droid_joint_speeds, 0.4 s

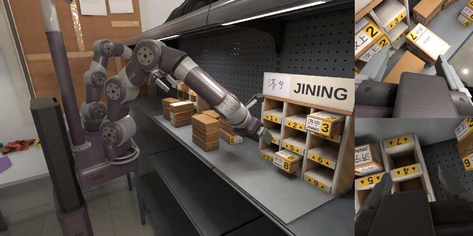R joints 54 15 23 93 -107 -42 -103, 465 -499 122, 77 4 -64, 5 99 12, 91. L joints 13 14 1 101 -125 -59 71, 513 134 224, 40 -62 -67, -89 -42 -14, 91. Torso joints 795. Base. Camera -146 -903 423, 53 79 -31, 82 -57 -6

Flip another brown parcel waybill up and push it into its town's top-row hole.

[-0.28, -0.29, 0.08, 0.27, 0.09, -0.50, -0.16, 0.03, 0.25, 0.87, -0.21, -1.08, -0.84, -1.08, -0.21, 0.03, 0.000, 0.000, 0.000, 0.000]
